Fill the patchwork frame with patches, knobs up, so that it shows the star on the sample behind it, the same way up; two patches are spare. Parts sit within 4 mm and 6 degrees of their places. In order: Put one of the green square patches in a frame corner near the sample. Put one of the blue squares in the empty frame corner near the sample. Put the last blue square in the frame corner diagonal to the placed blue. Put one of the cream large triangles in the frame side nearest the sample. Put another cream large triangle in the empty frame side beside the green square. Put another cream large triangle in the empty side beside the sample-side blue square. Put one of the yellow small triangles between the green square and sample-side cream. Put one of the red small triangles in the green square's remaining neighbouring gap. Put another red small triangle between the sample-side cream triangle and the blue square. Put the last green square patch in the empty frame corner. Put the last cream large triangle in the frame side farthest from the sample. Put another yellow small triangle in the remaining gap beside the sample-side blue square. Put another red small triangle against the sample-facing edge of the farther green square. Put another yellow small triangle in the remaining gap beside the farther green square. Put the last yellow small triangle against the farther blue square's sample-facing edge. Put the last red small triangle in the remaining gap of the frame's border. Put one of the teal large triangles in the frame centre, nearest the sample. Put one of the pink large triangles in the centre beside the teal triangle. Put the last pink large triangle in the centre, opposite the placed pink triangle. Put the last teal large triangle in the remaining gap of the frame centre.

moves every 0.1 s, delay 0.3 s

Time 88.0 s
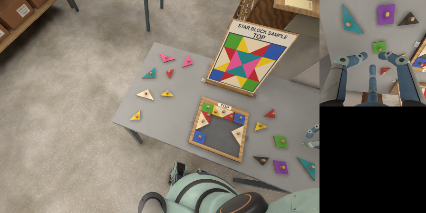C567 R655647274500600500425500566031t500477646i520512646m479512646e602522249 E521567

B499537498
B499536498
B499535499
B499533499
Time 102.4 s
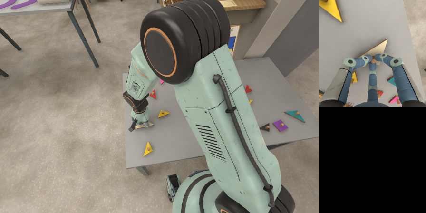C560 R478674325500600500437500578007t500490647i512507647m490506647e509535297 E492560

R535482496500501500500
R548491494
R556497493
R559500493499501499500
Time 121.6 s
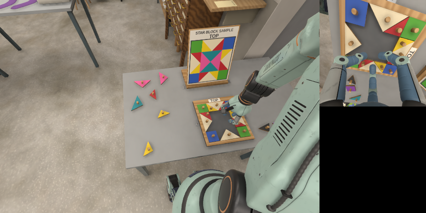C560 R587659328501600500512499599031t500476646i520512646m480512647e566519292 E492560

R437500511500472501500
R438500511500472501500
R438501511499472501500
R437501511499471501500
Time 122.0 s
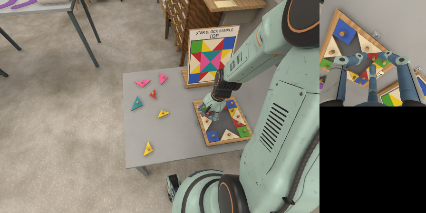C560 R556659333501600500464500593031t500476646i520512646m480512647e553519293 E492560

R438500512500471501500
R440501511500473501500
R447504509500476501500
R456508508500480501500
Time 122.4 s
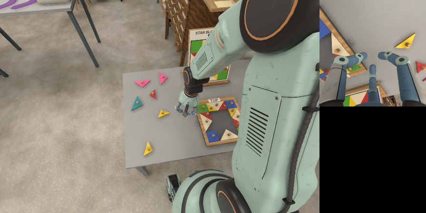C560 R529659337501600500429501570031t500476646i520512646m480512647e540521295 E492560

R473513505500488501500
R489516502500495501500
R497513501
R500507501
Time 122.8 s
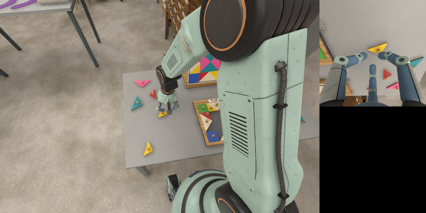C560 R508660340501600500410501543031t500476646i520512646m480512647e529526298 E492560

R500503500
hold
hold
hold
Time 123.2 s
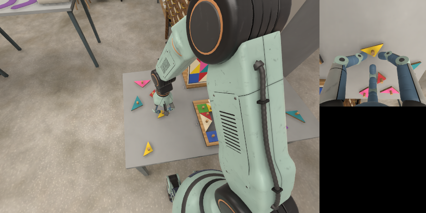C560 R503666341500600500407500536031t500476646i520512646m480512647e526530301 E492560

R500507499t500504500i496498500m504497500
R500515499
R500517500m504497500
R500515500t500504501i496498500m505498500
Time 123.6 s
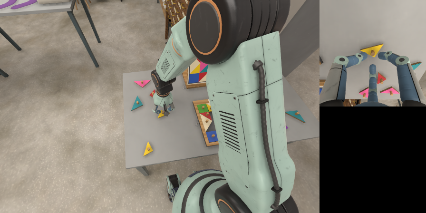C560 R503667341500600500407500536031t500477646i520512646m480512647e526530301 E492560

R500510500i496498500m504498500
R500505500t500504500i496498500m505498500
Rt500506500i496498500m505497500
Ri496498500m505497500
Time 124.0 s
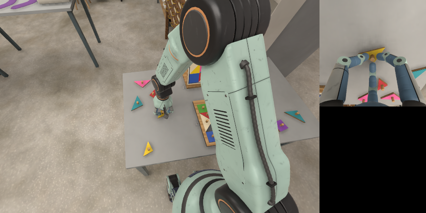C560 R503674341500600500407500536020t500482647i516509646m485509647e524534305 E492560

Rt500505500i496498500m505497500
R500499500t500502499i499499499m502499499
R500494499t500505497i494496496m507496495
R501487499t500509495i489493493m512493492
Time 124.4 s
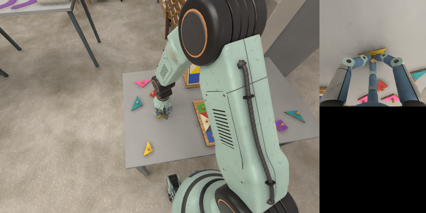C560 R503674341500600500407500536010t500487647i512507647m490506647e524535306 E492560

R502475499t500511494i486492492m514492491
R506467499500502500500m513492492
R519472495500506500500
R533482490500511500500
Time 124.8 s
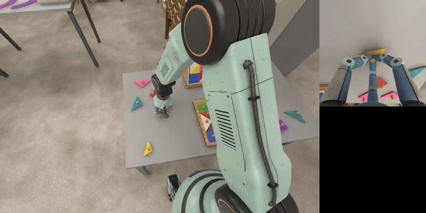C560 R503671341500600500407500536008t500488647i511506646m491506646e525533304 E492560

R546491487500515500500
R554497486499517500500
R558500484499518500500
R558501484500519500500
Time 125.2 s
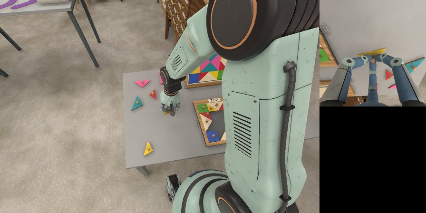C560 R514659338500600501412499547007t500488646i511506646m491505646e532524296 E492560

R557500483500519499500
R556500484500518499500
R557500484500518499500
R558500484499519499500
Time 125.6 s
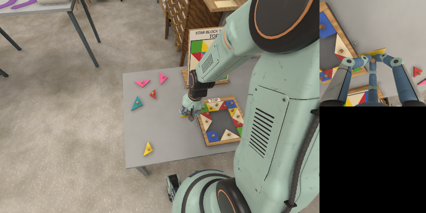C560 R538659332499600500428499569007t500488646i511506646m491505646e543519293 E492560

R558500484499519499500
R557501484500518499500
R558501484500518499500
R556502485499518499500
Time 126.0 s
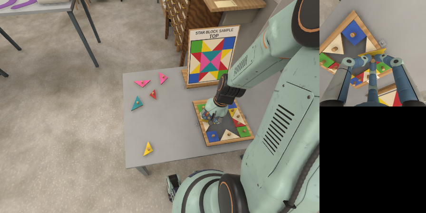C560 R560659326499600500447499585007t500488646i511506646m491505646e555517290 E492560

R550506486499517499500
R540511489500513499500
R526518494500508499500
R512521497
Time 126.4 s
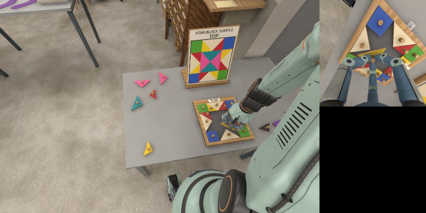C560 R588660318499600500475500597007t500488646i511506646m491505646e567517289 E492560

R503517499500501499500
R500510500
R499505500500500500500
hold
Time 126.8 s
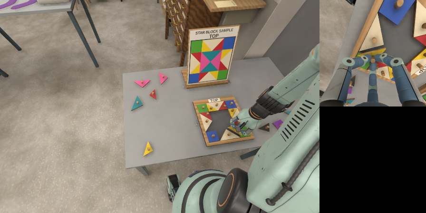C560 R597667316500600500485500599007t500488646i511506646m491505646e576522293 E492560

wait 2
R501501500
R502503501
R501505501
R500505500
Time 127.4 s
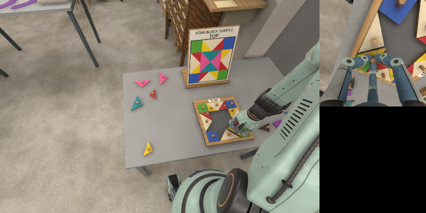C560 R597669316500600500485500599007t500488646i511506646m491505646e577524295 E492560

R501504499
R501504498
R501504498
R500504499
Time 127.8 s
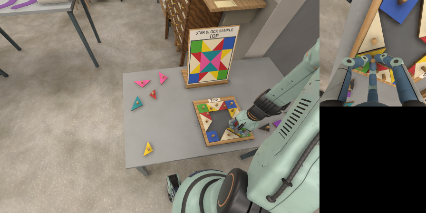C560 R597671316500600500485500599007t500488646i511506646m491505646e578526296 E492560

hold
hold
R500500500
hold
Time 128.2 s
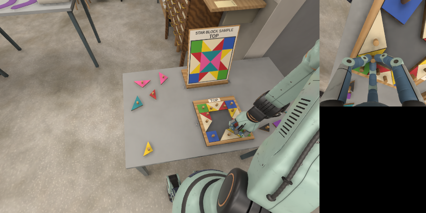C560 R598673315500600500485500599007t500488646i511506646m491505646e580527297 E492560

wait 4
R500501500t500505498i494496497m507496497
Rt500501500i499500500m501500500
Rt500498500i502501500m498501500
R500500500t500496500i503502500m496502500
R500495500t500489500i509505500m490506500
R500488500t500490500i509505500m490506500
R498478500500499500500t500494500i506503500m493504500
R493471501500498500500i502501500
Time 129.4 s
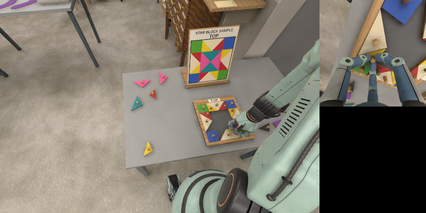C560 R598673315500600500485500599012t500486646i513508646m489507647e580527297 E492560

R479475505500493500500m499500500
R464484508499487500500
R450492510499482500500
R442498508500480500500
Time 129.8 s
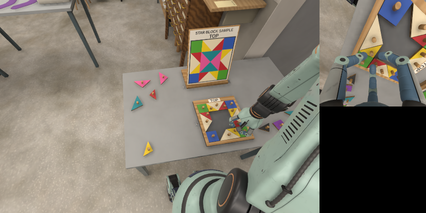C560 R595662316500600501482499598031t500477647i520512646m480512647e575521291 E492560

R438500505500479501500
R435500501500478501500
R435500497500478501500
R436500493500478501500
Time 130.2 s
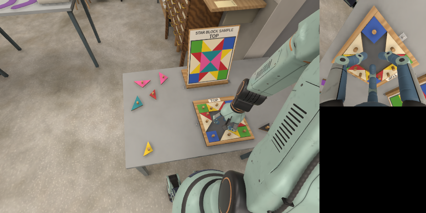C560 R573660319501600500457501590031t500477647i520512646m480512647e562516288 E492560

R437500490500478501500
R437500486500478501500
R438500483500478501500
R439500480500478502500
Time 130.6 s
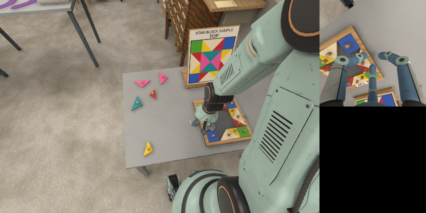C560 R549659318501600500433501574031t500477647i520512646m480512647e549515287 E492560

R441501476500478502500
R442501474499478501500
R441501471499478501500
R444502470500479501500
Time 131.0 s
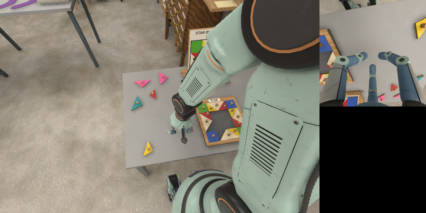C560 R519659309501600501411500545031t500477647i520512646m480512647e536515284 E492560

R452505472500481501500
R460509476499484501500
R476514485499491501500
R490516493499496501500
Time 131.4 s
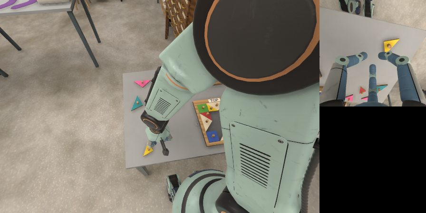C560 R495660297501600501401501514031t500477647i520512646m480512647e524516279 E492560

R497513498
R499508500
hold
R500501500
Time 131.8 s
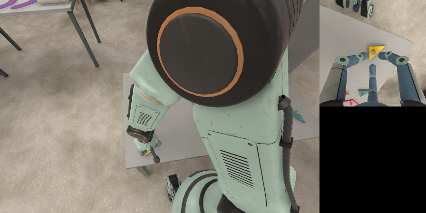C560 R487664291501600500400501502031t500477647i520512646m480512647e514520279 E492560

hold
hold
R500507499t500505500i496498500m504498500
R499515498
R499517499t500505500i496498500m505497500
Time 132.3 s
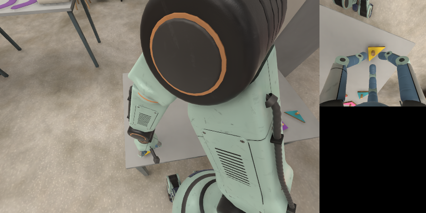C560 R486667291500600500400500502031t500477647i520512646m480512647e512522280 E492560

R499515500t500505500i496498500m505497500
R500509500t500505500i496497500m505497500
R500505500t500505500i496497500m505497500
Rt500505500i496497500m505497500
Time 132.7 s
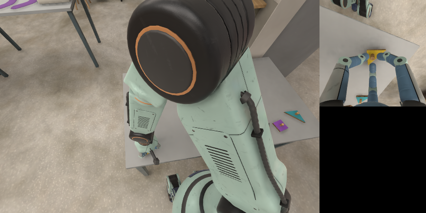C560 R486672291500600500400500502021t500482647i517510646m484509647e508525283 E492560

Rt500505500i496498500m505497500
Rt500501500i499500500m501499500
R501499500t500504497i494497497m506496496
R501494500t500508495i489494493m511494492
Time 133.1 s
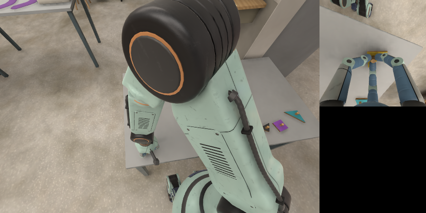C560 R486674291500600500400500502011t500488647i513507647m489506647e506527284 E492560

R500486500t500511494i486492492m514492491
R502475501
R506468504500501500500
R517472512500502500500
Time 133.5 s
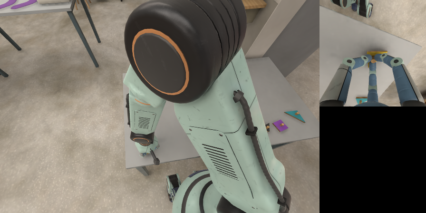C560 R486673291500600500400500502008t500489646i511507646m490505646e507526284 E492560

R530482521500504500500
R542491527500506500500
R550497530500507500500
R556500530500508499500
